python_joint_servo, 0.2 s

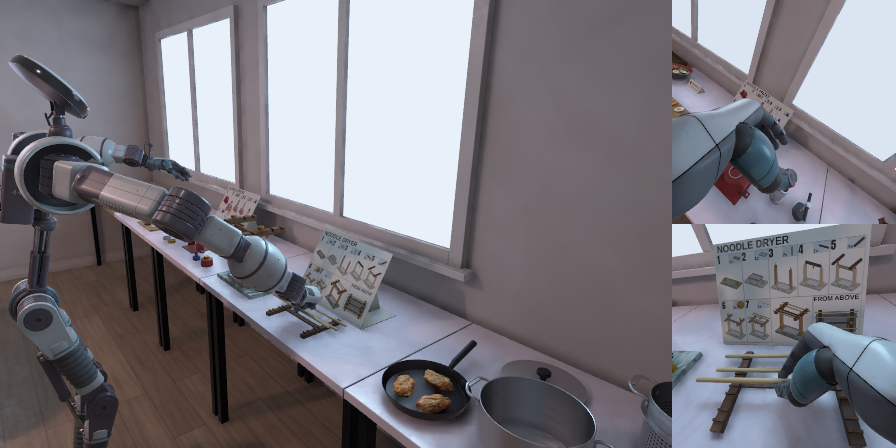R joints 91 69 -122 78 0 18 133, 682 -506 853, 6 60 -80, 99 -14 -2, 0, tips 20 44 153, 25 68 155, 9 54 84. L joints 72 97 -65 128 40 -36 126, 616 431 1232, 58 -58 -58, -70 -71 0, 47, tips 21 -24 153, 30 -91 155, 6 -91 154. Torso joints 550. Base. Camera -161 -1717 1577, 62 74 -26, 77 -63 3
right.servo_j([1.595, 1.204, -2.132, 1.356, -0.005, 0.314, 2.318])
right.gripper.move(0.000)
right.move_thumb(0.020, 0.044, 0.153)
right.move_index(0.025, 0.068, 0.155)
right.move_middle(0.009, 0.054, 0.084)
left.servo_j([1.253, 1.687, -1.140, 2.243, 0.702, -0.633, 2.193])
left.gripper.move(0.047)
left.move_thumb(0.021, -0.024, 0.153)
left.move_index(0.030, -0.091, 0.155)
left.move_middle(0.006, -0.091, 0.154)
torso.move(0.550)
base.move(0.000, 0.000, 0.000)

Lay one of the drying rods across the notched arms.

right.servo_j([1.633, 1.240, -2.115, 1.426, 0.010, 0.218, 2.347])
right.move_thumb(0.023, 0.060, 0.147)
right.move_index(0.028, 0.051, 0.148)
right.move_middle(0.009, 0.054, 0.081)
left.servo_j([1.253, 1.687, -1.140, 2.243, 0.703, -0.635, 2.192])
left.gripper.move(0.046)
